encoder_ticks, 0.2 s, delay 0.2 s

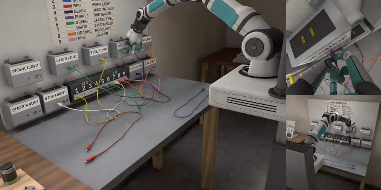R joints 13 48 63 13 36 158, 866 -152 246, 56 0 -83, -83 -1 -56, 39, tips 0 28 100, 11 3 144, 16 22 109, -16 22 108, -14 3 146. Torso joints 752. Base. Camera -159 949 526, 60 -71 -36, -78 -63 -5
2196,2599,2763,2194,2456,3845,39,0,28,100,11,3,144,16,22,109,-16,22,108,-14,3,146,752,0,0,2048

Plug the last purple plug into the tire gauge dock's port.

2195,2608,2756,2196,2450,3844,39,0,28,100,1,-1,140,16,22,109,-16,22,108,-2,0,141,752,0,0,2048
